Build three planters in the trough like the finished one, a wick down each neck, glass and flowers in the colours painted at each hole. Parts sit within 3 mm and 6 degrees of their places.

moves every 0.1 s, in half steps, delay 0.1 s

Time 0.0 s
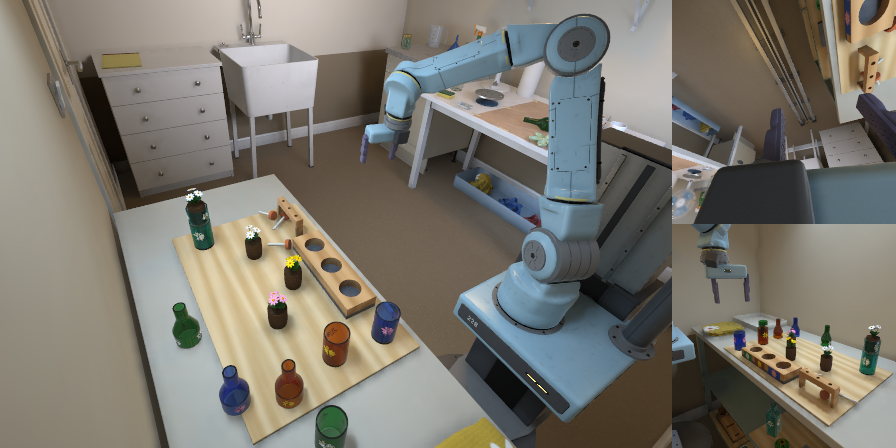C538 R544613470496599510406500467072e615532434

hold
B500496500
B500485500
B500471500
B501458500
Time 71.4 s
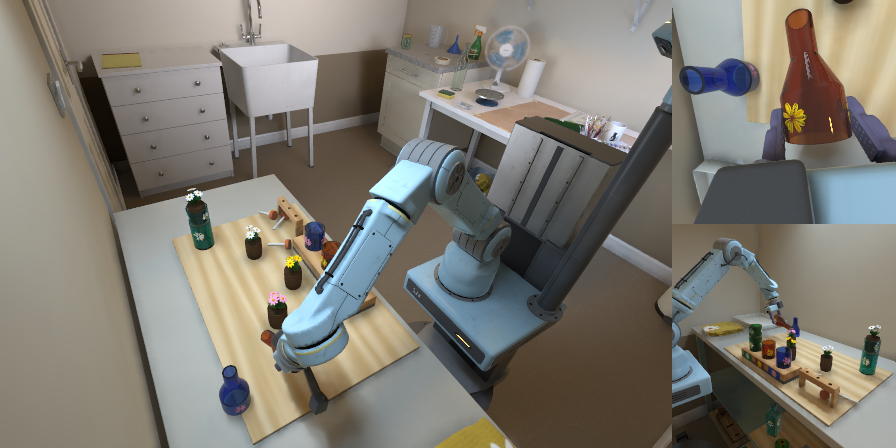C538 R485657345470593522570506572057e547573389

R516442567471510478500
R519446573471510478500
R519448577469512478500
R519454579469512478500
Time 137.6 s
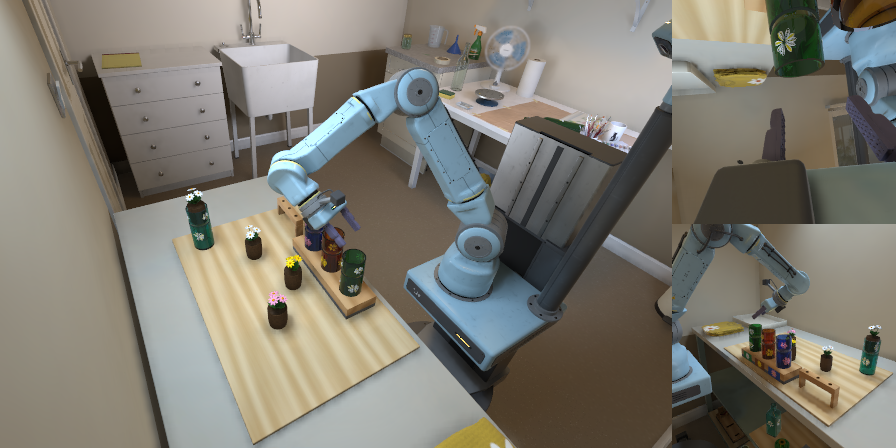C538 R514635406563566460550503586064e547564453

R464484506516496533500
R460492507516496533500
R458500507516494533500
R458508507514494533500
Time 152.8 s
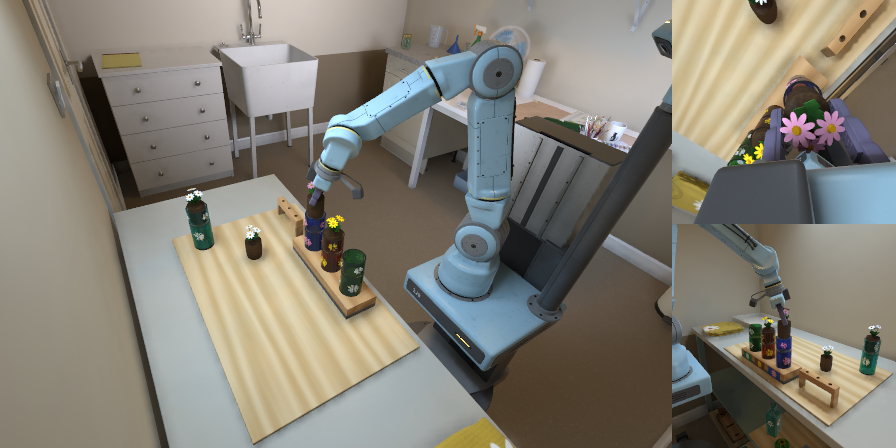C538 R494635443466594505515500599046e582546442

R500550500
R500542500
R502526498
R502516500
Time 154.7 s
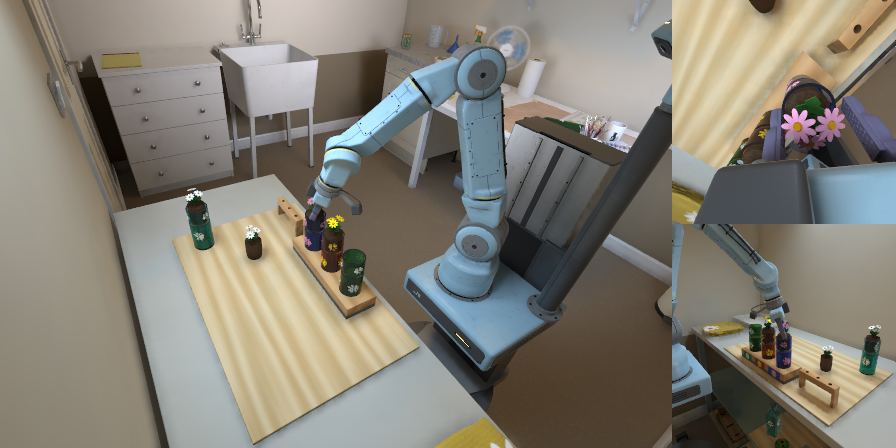C538 R495645442466594505515500599058e576548445

R520428495
R484438493
R435464494500498502506
R407500494
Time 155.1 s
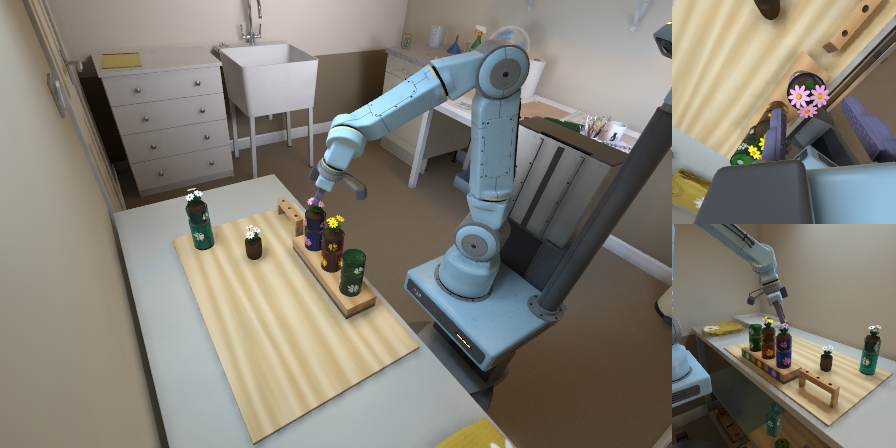C538 R494632440466594505515500599058e584545441

R403524492500496502500
R403542492500496502500
R409550494500496502500e406546530
R417558493500496502500
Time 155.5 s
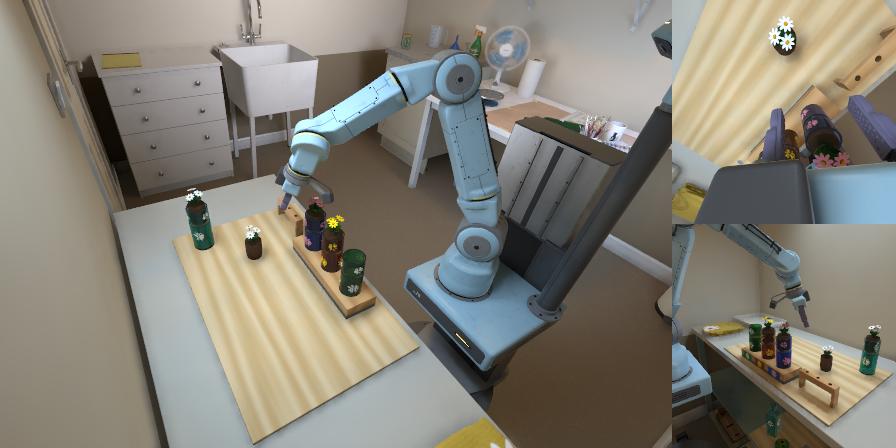C538 R473637439465594504512500599064e566552447

R426566497500496502500
R444564498
R462556498500498502500
R478542499
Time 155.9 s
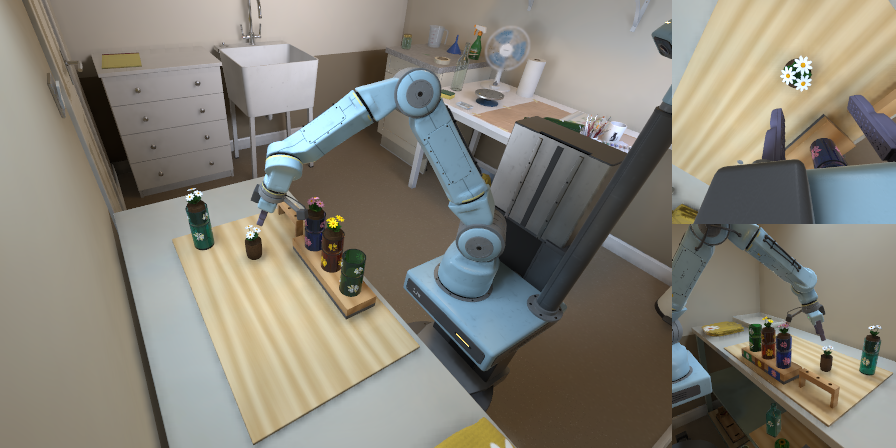C538 R459650438464593504510500600064e548562451

R488528501
R496514500
hold
hold
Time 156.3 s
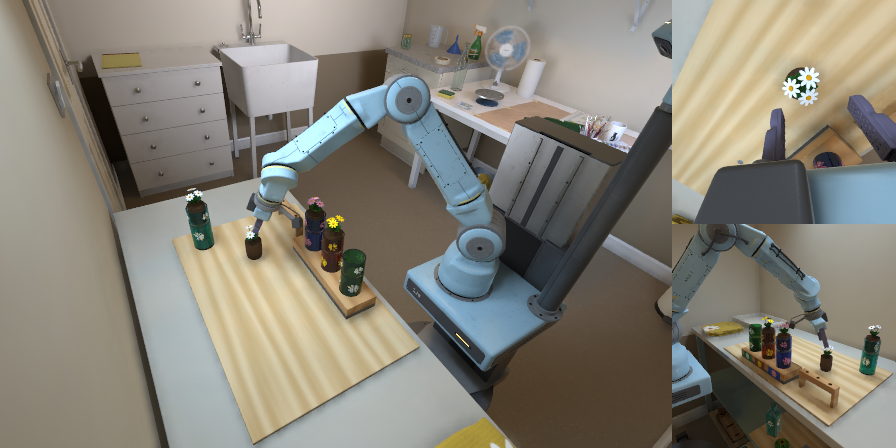C538 R457656438464593503509500600064e543566451

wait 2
R494516498
R488534497500500502500
R482550497
R480554497
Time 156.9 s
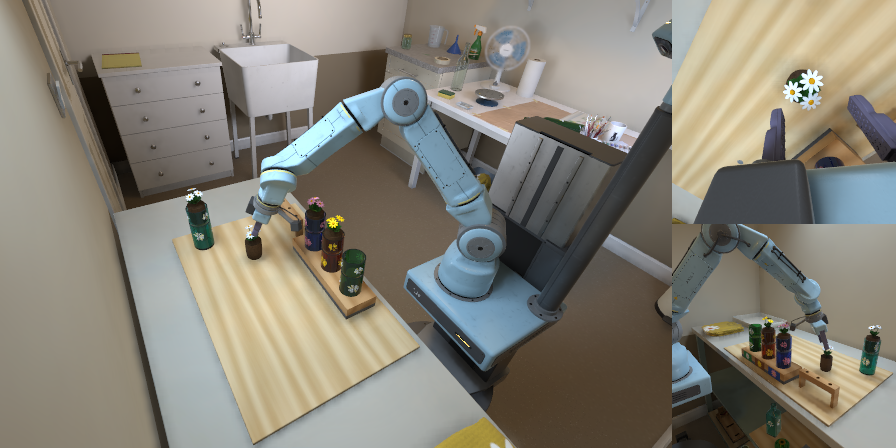C538 R455659438463593503509500600064e541568450

R482548501
R486534507
R490520507
R494514502
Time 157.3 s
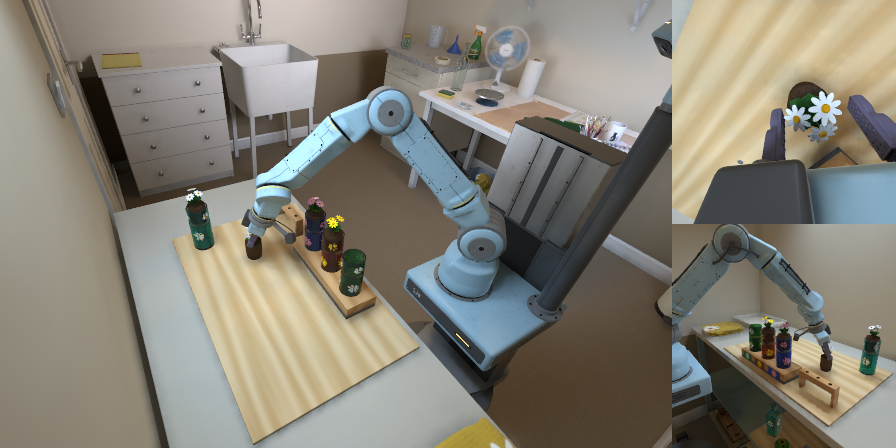C538 R452669438463593503509500600064e535573450

R498506500
R500504502
hold
R500500500500500500481
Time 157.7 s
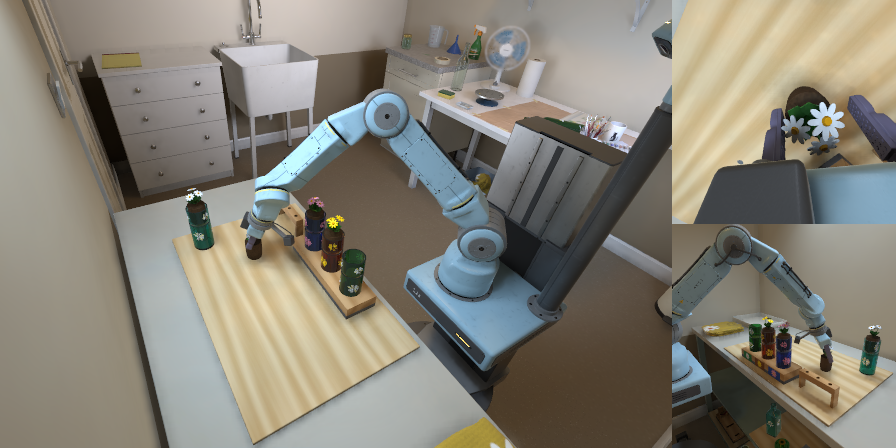C538 R451671439463593503509500600064e534575450

hold
hold
hold
R500500500500500500497
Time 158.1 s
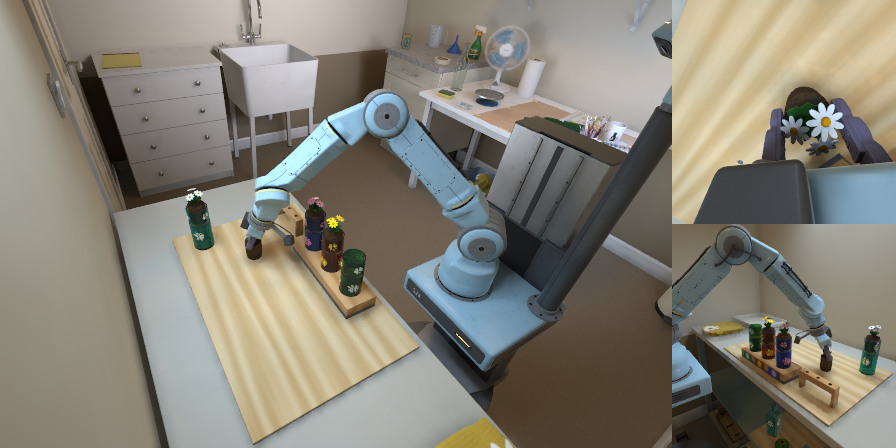C538 R451671439463593503509500600046e534575450

hold
hold
R500500500500500500496
R500500500500500500509
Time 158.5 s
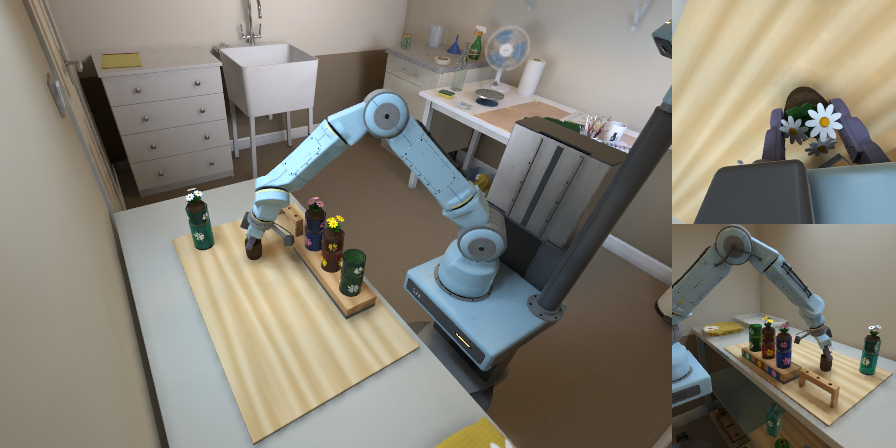C538 R451671439463593503509500600045e534575450

hold
hold
hold
hold
R500484500
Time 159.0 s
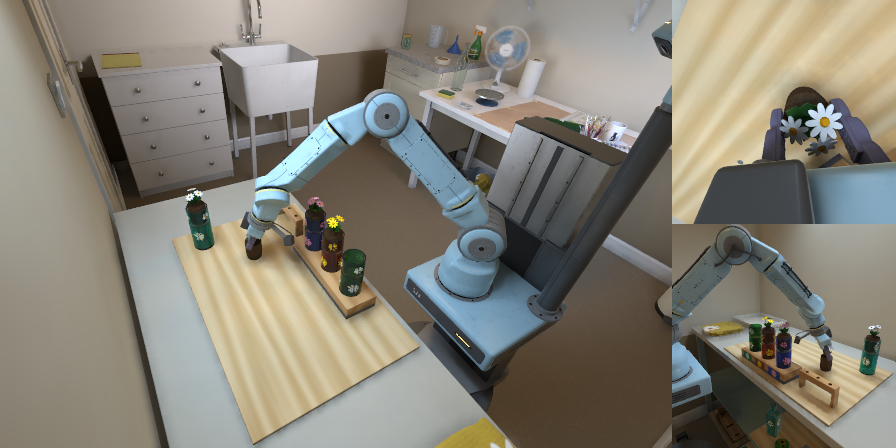C538 R451671439463593503509500600046e534575450

R502464500
R506436498500502500500
R510416493500504500500e538466504
R519404489500506500500
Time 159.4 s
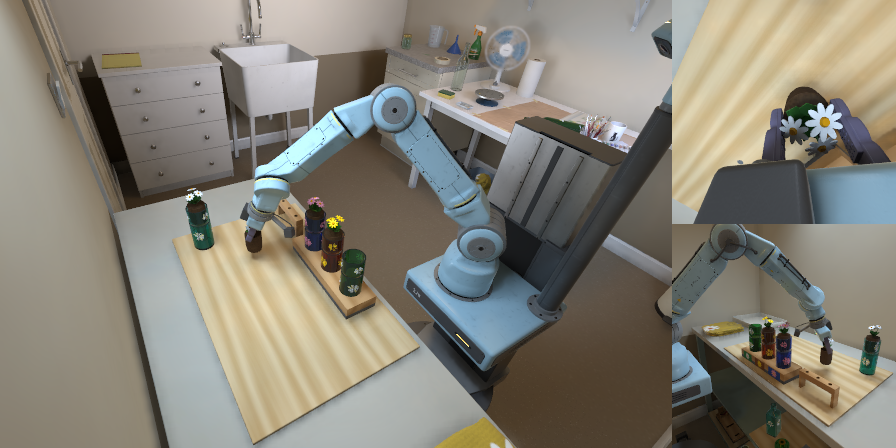C538 R452661438463593504510500599046e537571450

R529402486500506500500
R541408477500506500500
R550412473500508500500
R560420468500508498500
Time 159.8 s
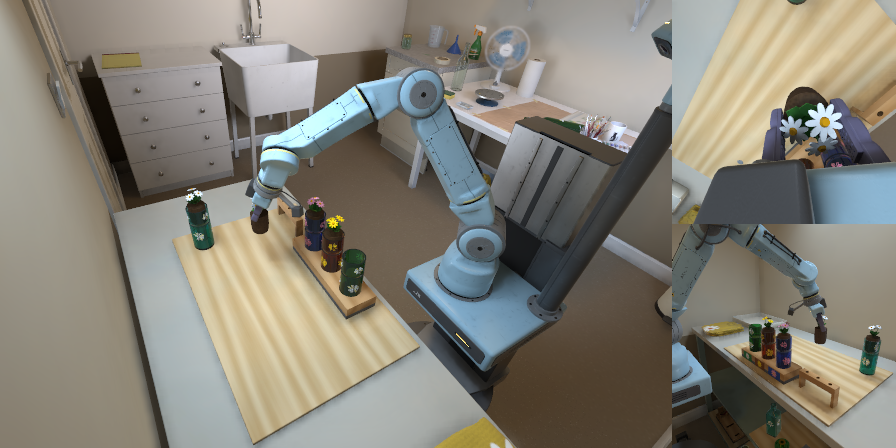C538 R459641435463593506515500599046e549561448

R566426464500508498500
R572436461500508500500
R575442457500508500500
R581450455500508498500
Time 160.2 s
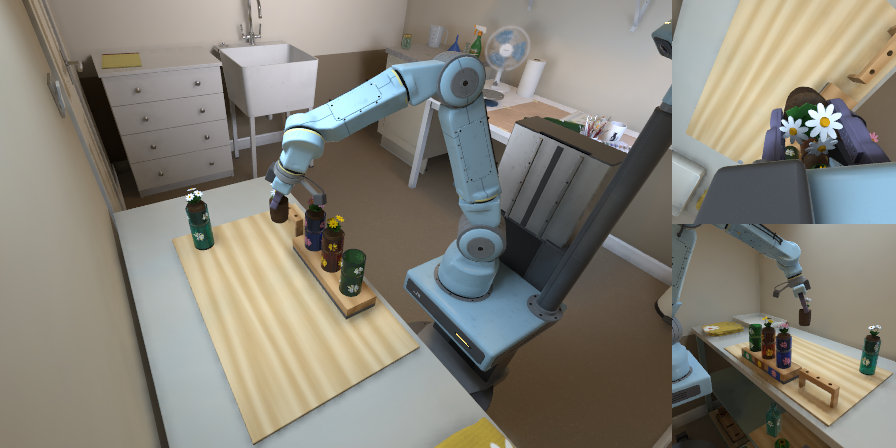C538 R474625427463593508521500598046e565551441

R583456455500508498500
R587466454500508500500
R589476452500508500500
R591488450500508500500
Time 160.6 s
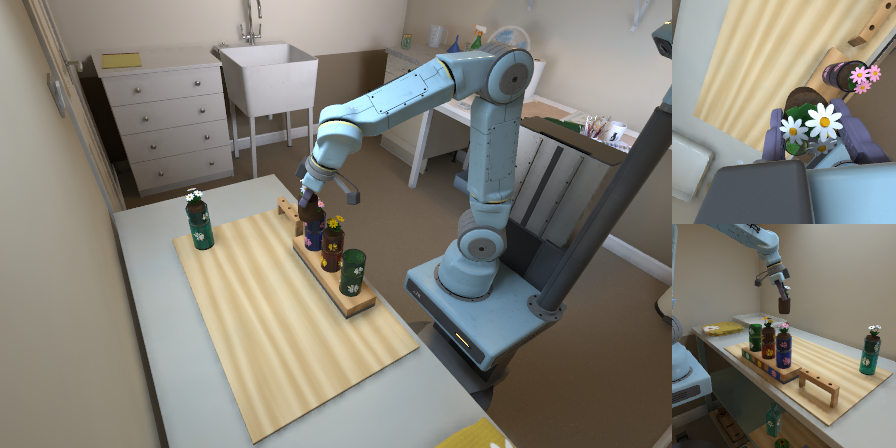C538 R493617417464593510527500596046e583545433

R591500450500508498500
R587520452500508498500
R577538457500506500500
R554550470500504500500
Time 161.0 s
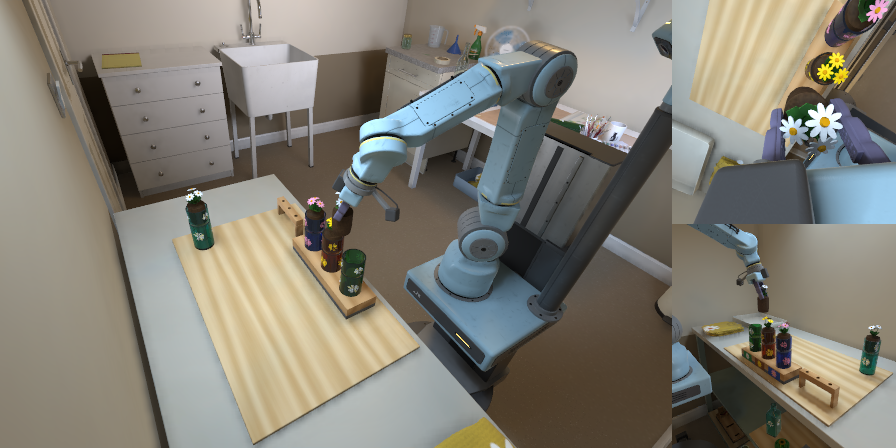C538 R512619406465593512533501594046e600543428

R533552482500504498500
R514544493
R506528496
R502514500
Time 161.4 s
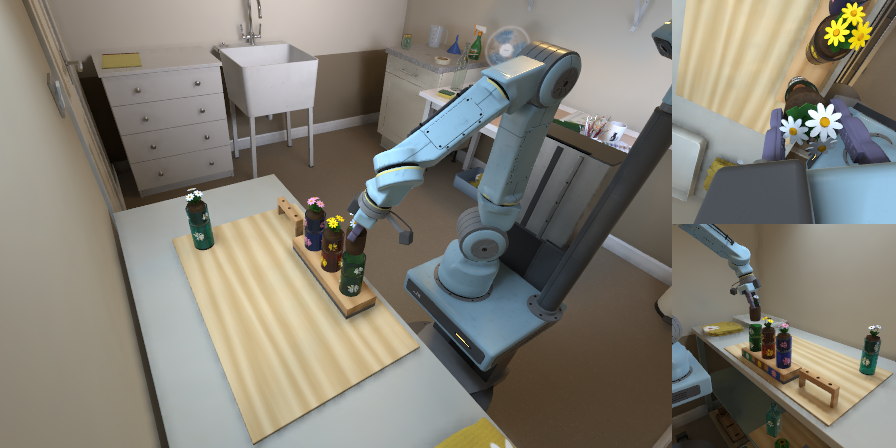C538 R518629403466593513535500594046e601543427

R500504500
hold
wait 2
R500516500
R500536500
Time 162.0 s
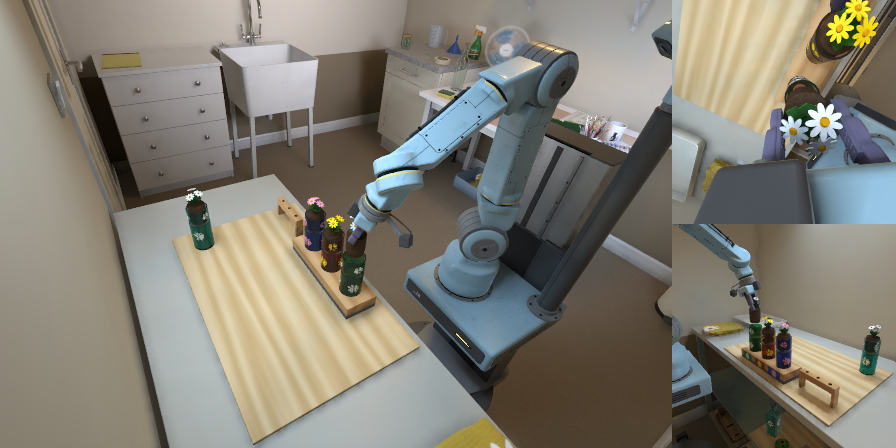C538 R518630403466593513535500594046e600543427

R500550500
R500554500
R500550498
R500540498
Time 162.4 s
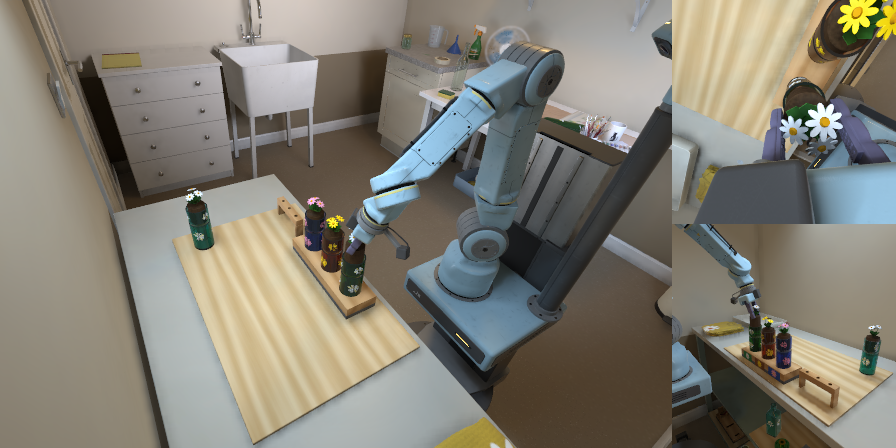C538 R518640403466593513535500594046e593543428

R500526500
R500516500
R500508500
hold
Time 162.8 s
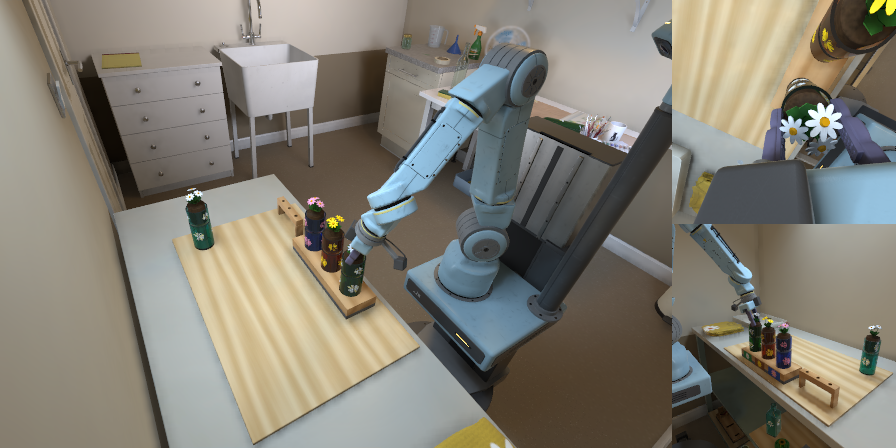C538 R518646403466593513535500594046e587544428

hold
R502500500
R502500502
hold
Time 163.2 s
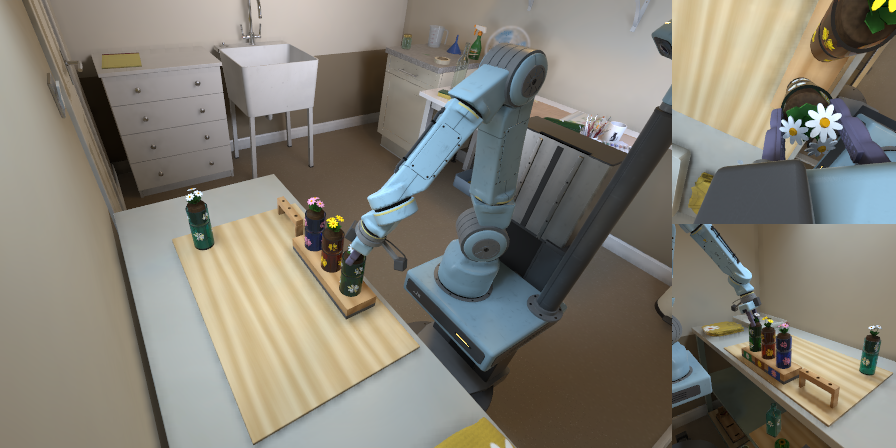C538 R518646403466593513535500594046e587544428

hold
hold
R500500500500500500512
hold
hold
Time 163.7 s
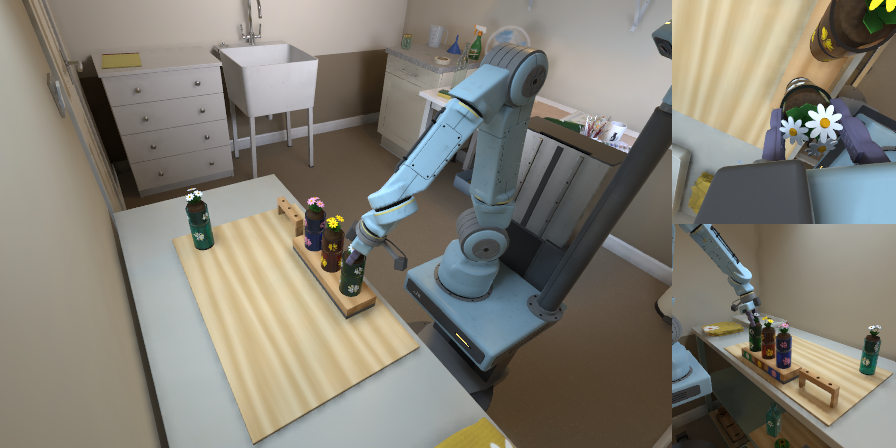C538 R518646403466593512535500594046e587544428

hold
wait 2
R500498498
R500496494
R504486494
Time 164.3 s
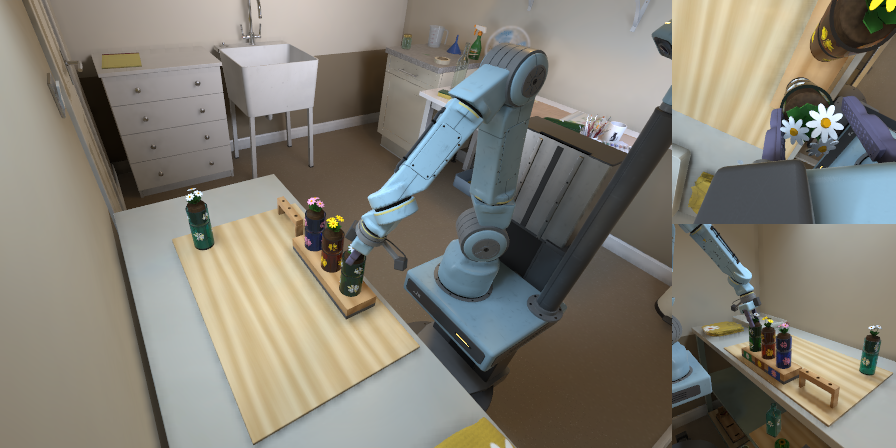C538 R518646403466593512535500594058e588544428

R508472494
R518446493
R527426490500500500514
R531412490
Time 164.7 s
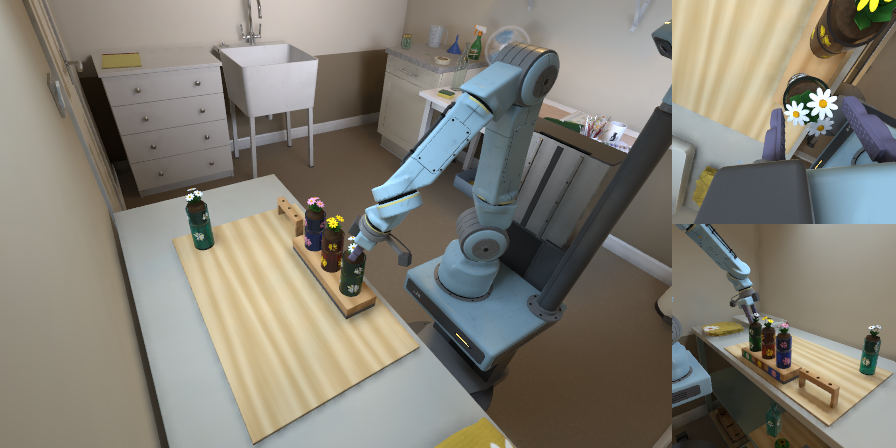C538 R520640401466593513535500594058e594543427

R526410492e585500481
R514420497
R504436502
R498454504
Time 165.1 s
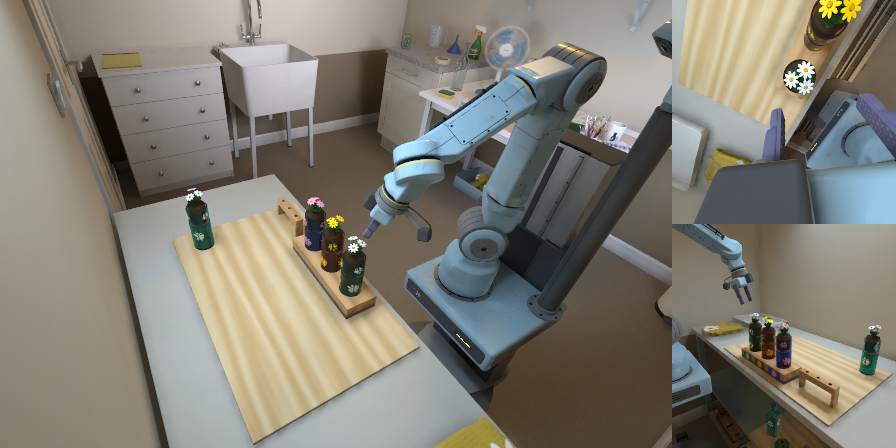C538 R526621400465593512535501594072e612543424

R496470504
R496486502
hold
hold
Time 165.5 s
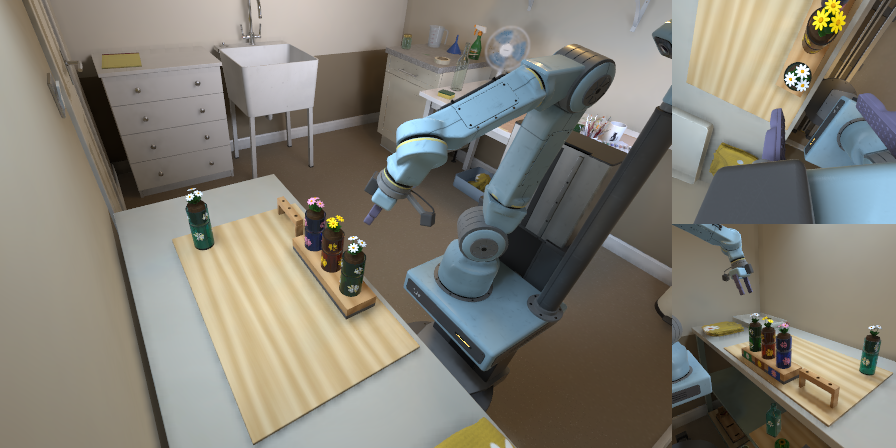C538 R526614400465593512535501594072e615543424

hold
hold
hold
hold
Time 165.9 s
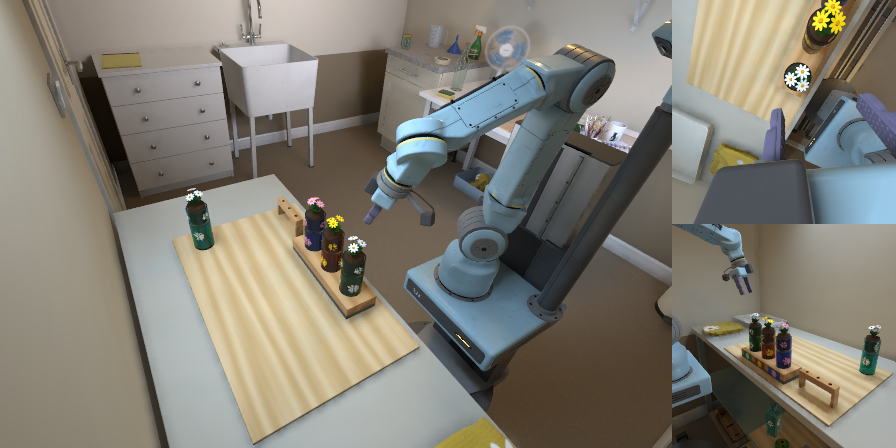C538 R525614400465593512535501594072e615543424

hold
hold
hold
hold
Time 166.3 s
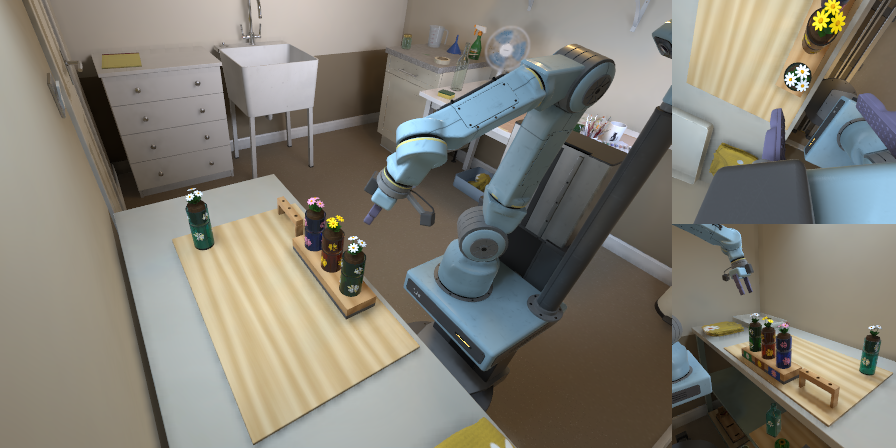C538 R525614400465593512535501594072e615543424

done
